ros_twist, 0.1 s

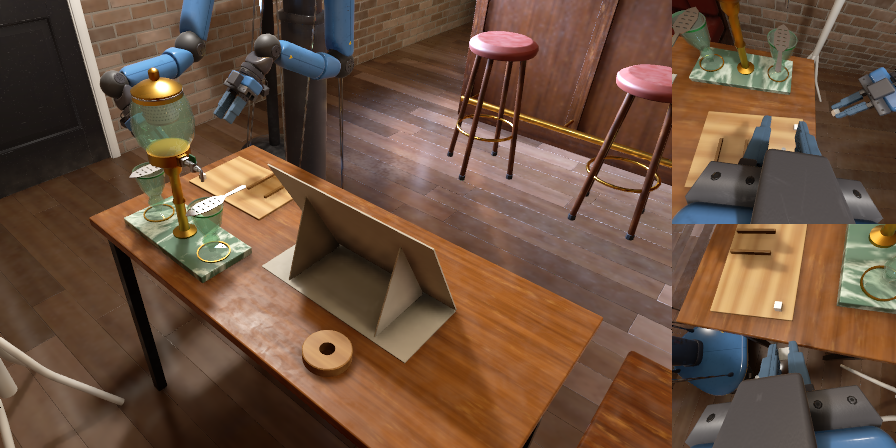R 548 -110 828, -3 63 -78, 100 6 0, 15. L 496 75 950, 70 -25 -67, -34 -94 0, 36. Base. Camera 1563 898 1551, -73 -33 -59, -42 91 2

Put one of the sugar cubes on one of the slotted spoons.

right_twist: {linear: {x: 0.000, y: 0.000, z: 0.000}, angular: {x: 0.00, y: 0.00, z: 0.00}}
right_gripper: {position: 0.013}
left_twist: {linear: {x: 0.000, y: 0.000, z: 0.000}, angular: {x: 0.00, y: 0.00, z: 0.00}}
left_gripper: {position: 0.036}
cmd_vel: {linear: {x: 0.002, y: -0.237}, angular: {z: 0.23}}
